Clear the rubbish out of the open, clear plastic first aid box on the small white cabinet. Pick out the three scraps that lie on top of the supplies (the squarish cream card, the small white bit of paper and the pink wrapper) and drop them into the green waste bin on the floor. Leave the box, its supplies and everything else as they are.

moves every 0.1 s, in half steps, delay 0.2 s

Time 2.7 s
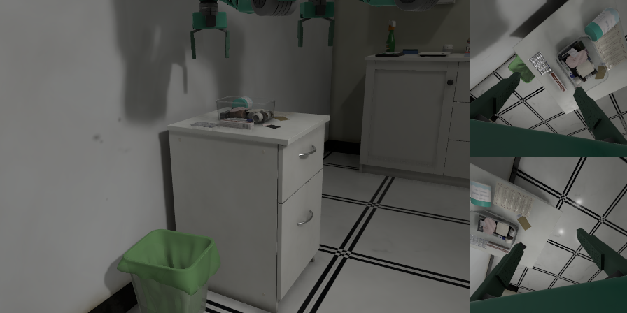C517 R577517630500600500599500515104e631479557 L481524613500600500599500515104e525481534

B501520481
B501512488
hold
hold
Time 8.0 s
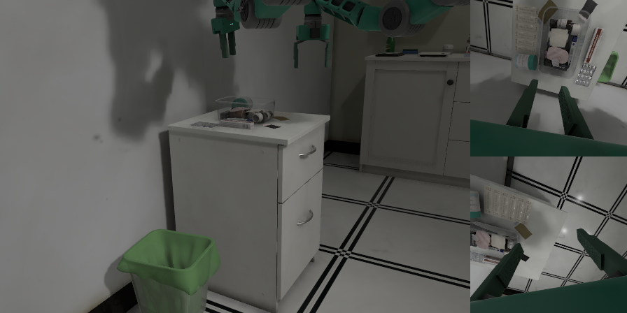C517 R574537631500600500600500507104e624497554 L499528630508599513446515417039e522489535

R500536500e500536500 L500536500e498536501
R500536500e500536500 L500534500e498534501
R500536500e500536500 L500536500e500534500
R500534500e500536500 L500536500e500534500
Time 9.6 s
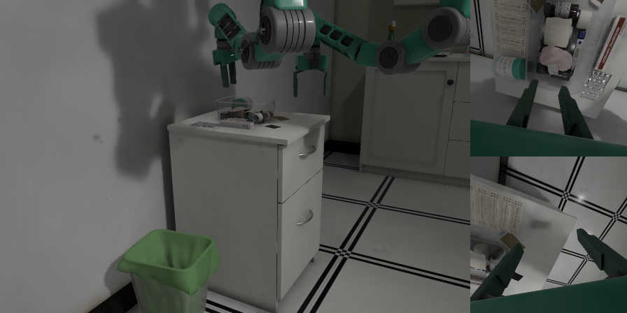C517 R574564631500600500600500507104e624525554 L499555630508599513446515417039e522517535

R500530500e500532500 L500530500e500532503
R500524500e500530503 L500522500e498530504
Re500520503 L500512500e498518504
hold
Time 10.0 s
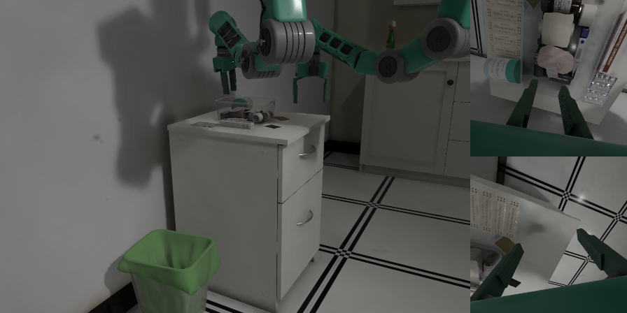C517 R575570631500600500600500507104e624531555 L499561630508599513446515417039e522523535

Re500500503 L500500500e500500503
hold
hold
hold
L500508500
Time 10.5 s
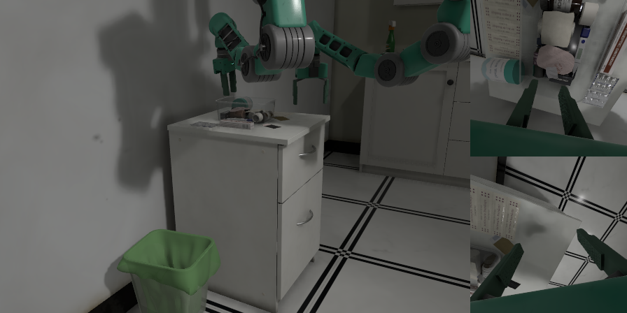C517 R574570631500600500600500507104e624532555 L499561630508599513446515417039e522525535

L497518500
L497530500499498498500
L496538498
L497544500
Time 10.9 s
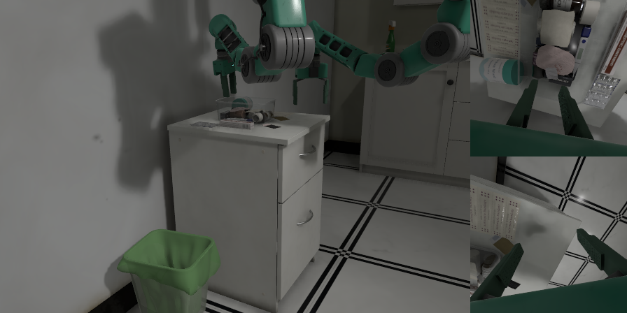C517 R575570631500600500600500507104e624532555 L499564630508599512446515417039e522526535

L497548500
L500544500
L500538500
L500528500
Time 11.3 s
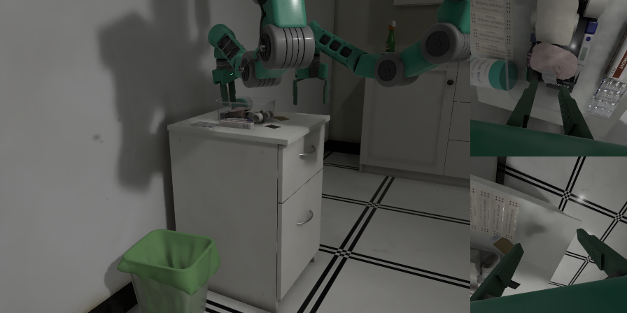C517 R575570631500600500600500507104e624532555 L498572630508599512447515417039e522529534

L500520500
L500510500
hold
hold
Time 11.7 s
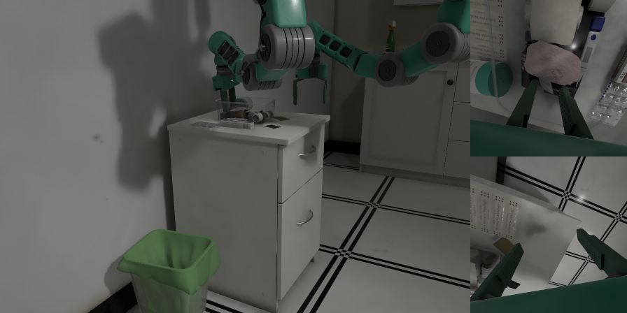C517 R574570631500600500600500507104e624532555 L498576630508599512447515417039e523530534

L500502500500500500461
hold
hold
hold
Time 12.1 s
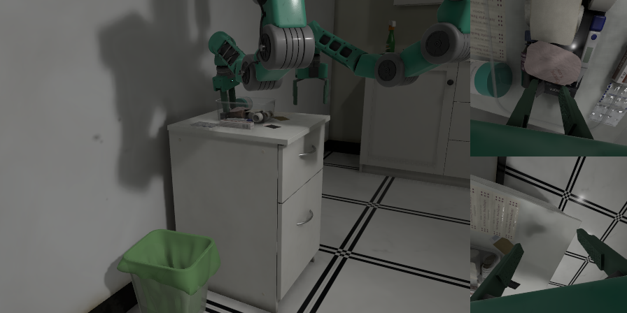C517 R575570631500600500600500507104e624532555 L498576630508599512447515417038e523530534

hold
hold
hold
hold
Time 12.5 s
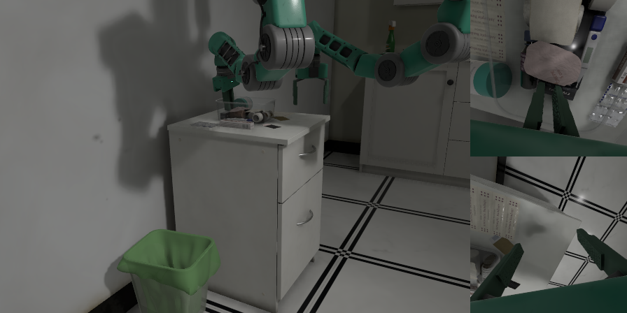C517 R575570631500600500600500507104e624532555 L498577630508599512447515417007e523530534

hold
hold
hold
hold
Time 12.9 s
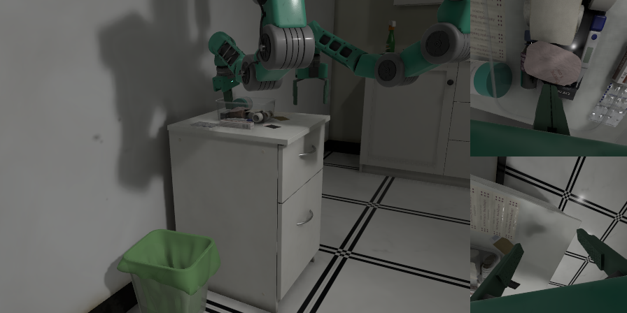C517 R575570631500600500600500507104e624532555 L498577630508599512447515417000e523530534

L500492500
L500482500
L500468500
L500460500
